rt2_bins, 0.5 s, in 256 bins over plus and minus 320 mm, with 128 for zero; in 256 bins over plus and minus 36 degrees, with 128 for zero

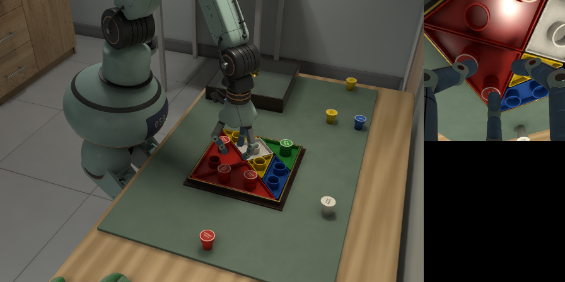R 372 -192 102, 1 -1 -100, 86 51 0, 47, tips 0 -31 146, 27 15 147, -27 16 147. Base. Camera 675 -1141 857, -29 75 -59, 93 37 0

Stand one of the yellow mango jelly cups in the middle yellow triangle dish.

0 154 176 128 129 129 128 171 128 128 128 128 128 128 128 128 128 128 128 128
